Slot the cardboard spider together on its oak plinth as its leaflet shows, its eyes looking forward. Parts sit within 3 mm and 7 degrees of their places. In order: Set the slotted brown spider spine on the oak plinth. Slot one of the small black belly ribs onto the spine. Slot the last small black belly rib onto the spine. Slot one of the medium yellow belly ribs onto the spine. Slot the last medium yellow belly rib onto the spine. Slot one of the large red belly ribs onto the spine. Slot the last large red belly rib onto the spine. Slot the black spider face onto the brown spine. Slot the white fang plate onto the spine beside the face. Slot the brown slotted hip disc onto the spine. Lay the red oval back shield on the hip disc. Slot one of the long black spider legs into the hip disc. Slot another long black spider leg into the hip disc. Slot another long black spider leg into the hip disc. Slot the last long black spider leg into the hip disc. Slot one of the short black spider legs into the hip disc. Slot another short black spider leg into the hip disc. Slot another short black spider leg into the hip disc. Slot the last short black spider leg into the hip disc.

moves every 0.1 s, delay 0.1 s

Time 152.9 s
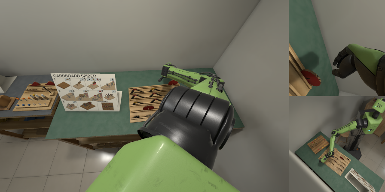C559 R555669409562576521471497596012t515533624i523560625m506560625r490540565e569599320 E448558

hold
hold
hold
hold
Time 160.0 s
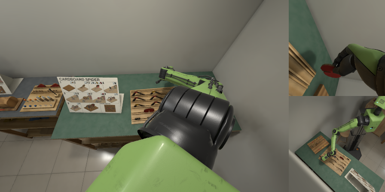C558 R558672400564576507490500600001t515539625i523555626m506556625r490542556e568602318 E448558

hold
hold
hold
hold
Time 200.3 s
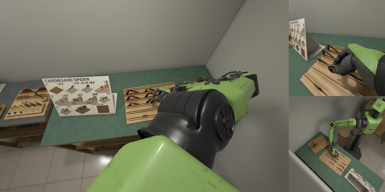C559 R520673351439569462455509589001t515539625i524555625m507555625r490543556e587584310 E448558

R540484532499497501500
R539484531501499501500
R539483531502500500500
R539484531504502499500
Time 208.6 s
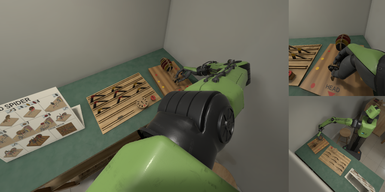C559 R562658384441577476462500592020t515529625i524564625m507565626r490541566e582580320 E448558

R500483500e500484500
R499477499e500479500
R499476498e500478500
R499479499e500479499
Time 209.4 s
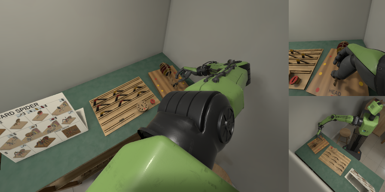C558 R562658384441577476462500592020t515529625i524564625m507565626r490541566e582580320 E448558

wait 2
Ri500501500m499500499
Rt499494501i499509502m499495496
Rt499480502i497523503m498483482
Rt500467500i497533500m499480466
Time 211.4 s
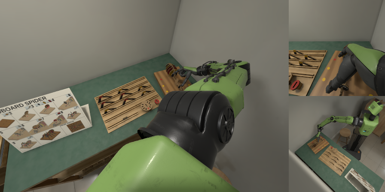C558 R562658384441577476462500592071t515488623i515605624m506543575r490541566e582580320 E448558

R499499500 B500500571
B500500571
B500500567
B500500559
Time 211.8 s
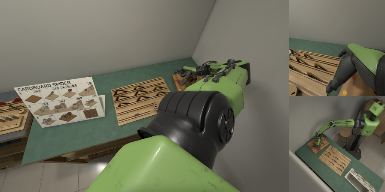C559 R562658384441577475461500592071t515488623i515605624m506543575r490541566e582580320 E448558

B500500547
B500500534
R502500499 B500500518
hold
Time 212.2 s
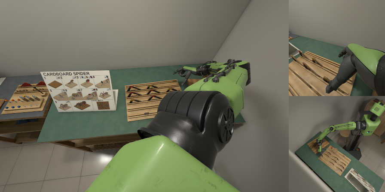C559 R562658384441577475461500592071t515488623i515605624m506543575r490541566e583580320 E448558

R502500499
hold
hold
hold
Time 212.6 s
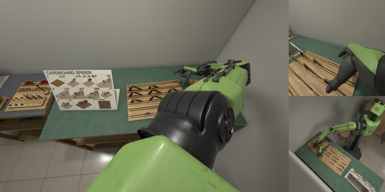C559 R562658384441577476462500592071t515488623i515605624m506543575r490541566e582580320 E448558

hold
hold
hold
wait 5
R492501495502495499500t500508502i500493502
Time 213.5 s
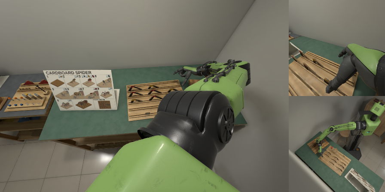C559 R562658384441577476462500592071t515488623i515605624m506543575r490541566e582580320 E448558

R484502491504489498500t500517502i500482502
R478503488506485497500
R475503486507483497500t500511500i500489500
R472503484507482497500t500509499i500490499
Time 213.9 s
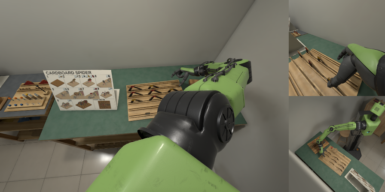C559 R557659380447580472449496586049t515502625i515590626m506543575r490541566e582578321 E448558

R472504483507482497500t500510500i500490500
R471504482507483497500t500502500i500498500
R470505481507483497500t500507500i500494500m500500498r500500499
R469506480508483496500t500502500i500498500m500500499r500499500
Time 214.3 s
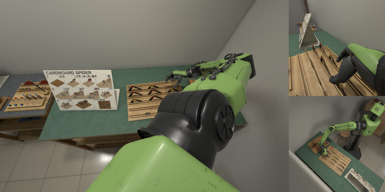C559 R545662373458585468428491569035t515512625i515580625m506543575r490541566e582574323 E448558

R469506479509483495500t500503500
R468508478509484495500i500498500m500500501
R468509477510486494500t500506499i500494499m500500499r500500499
R468510476511487493500t500502500i500498500m500500501r500501500
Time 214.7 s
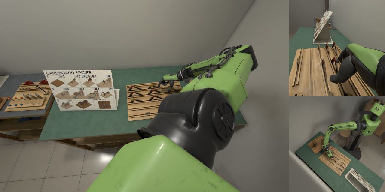C559 R532665364472592471413489548031t515514625i515577625m506543574r490540566e581569326 E448558

R470510474512488492500i500502500
R472509473513489492500r500500501
R475507472514490492500
R478504472515490492500
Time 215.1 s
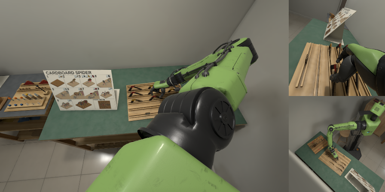C559 R519670354488598485405492529028t515517625i515576625m506543574r490541566e579565329 E448558

R480501472515491492500
R483498472515491493500
R487495472515491494500
R490494473515491495500
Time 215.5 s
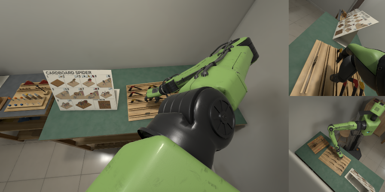C559 R511670342500600506401499514029t515516625i515577625m506543575r490540566e579565329 E448558

R492493475515490496500
R494493478515490497500
R495495481514490497500
R495497485512491498500
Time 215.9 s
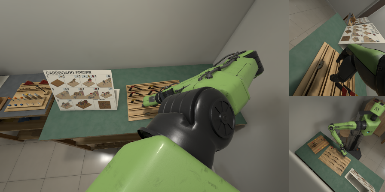C559 R507668332504596529400504500029t515516625i515577625m506543575r490540566e586573320 E448558

R496499488510491499500
R497500491508493499500
R497500493506495499500
R498500496504497499500
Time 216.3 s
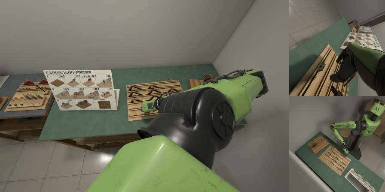C559 R506666327502590544401508488029t515516625i515577625m506543575r490540566e590581308 E448558

hold
hold
hold
R500502500
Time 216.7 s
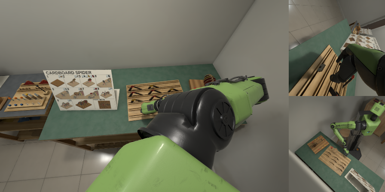C558 R505666326501588548401509486029t515516625i515577625m506543575r490540566e591584305 E448558

R500509500e500508501
R500517500e500516500
R499521500e500521500
R499519500e500519501
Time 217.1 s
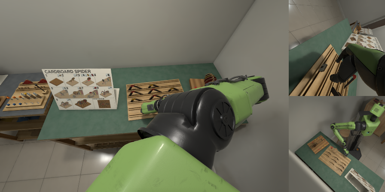C558 R505666327501588547401509486029t515516625i515577625m506543575r490540566e591583305 E448558

R499511500e500512501
hold
R500500499
hold
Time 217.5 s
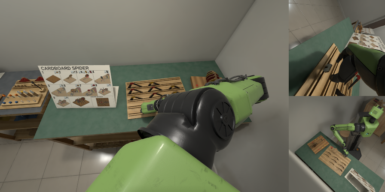C559 R505666326501588547401509486029t515516625i515577625m506543575r490540566e591583305 E448558

hold
hold
R501510500500500503500
R502518500501500507500
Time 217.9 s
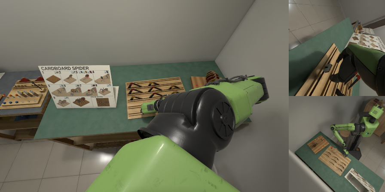C559 R505666326501588547401509486029t515516625i515577625m506543575r490540566e591583305 E448558

R502519500502500507500
R501514500502500505500
R500508500501501503500
hold
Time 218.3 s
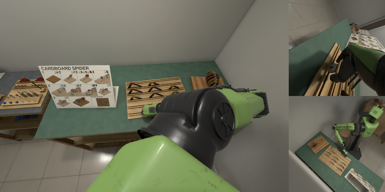C558 R506673327494587549401501486029t515516625i515577625m506543575r490540566e592591295 E448558

hold
hold
Rt500506500i500496500
hold
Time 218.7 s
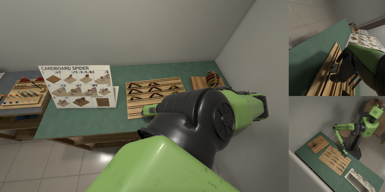C559 R505674327493587549401500487029t515517625i515577625m506543575r490540566e592592293 E448558

Rt500506500i500496500
Rt500505500i500496500
Rt500505500i500496500
Rt499505500i499496500
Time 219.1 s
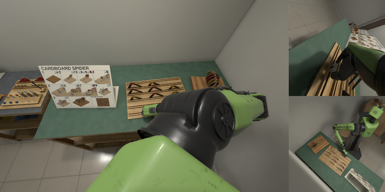C559 R506674327493587549401500487019t515524625i516572625m506543575r490540566e592592293 E448558

Rt499502500i499499500
Rt500504499i500496499m500500499r500500499
Rt501508497i501491498m500500497r500500497
Rt502511497i502488498
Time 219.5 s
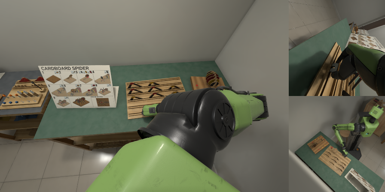C559 R506674327493587549401500487016t515526625i515571625m506543574r490540566e592592293 E448558

Rt501511497m500500497r500500497
Ri501489498m500500497r500500497
Rm500500497r500500497
Rm500500497r500500497
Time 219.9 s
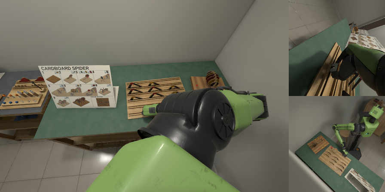C558 R505674327493587549401500487015t515527624i515570625m506543570r490540562e592591293 E448558

Rm500500497r500501497
hold
Rm500500497r500501498
R500498500
R500492500m500501497r500501498e500492499
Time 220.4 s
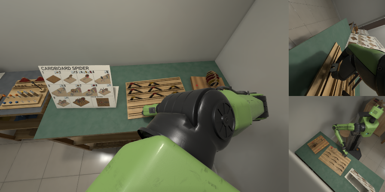C558 R506674327493587549401500487015t515527624i515570625m506543566r490541558e592592293 E448558

R500484500e500484500
R500476499e500476504
R500472499e500472507
R501473500e500473506
